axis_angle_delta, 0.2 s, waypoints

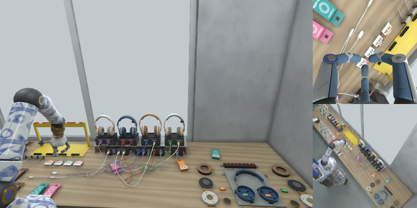R 565 175 152, 11 29 -95, 98 13 16, 21, tips 0 -18 133, 16 9 133, -16 9 132. Base. Camera -289 -551 784, 94 8 -33, 7 -100 -4

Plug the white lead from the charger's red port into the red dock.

position: -3.9 9.7 -4.7; rotation: 0.28 -0.03 0.96 25.2; thumb: 0.0 0.0 0.0; index: 0.0 0.0 0.0; middle: 0.0 0.0 0.0
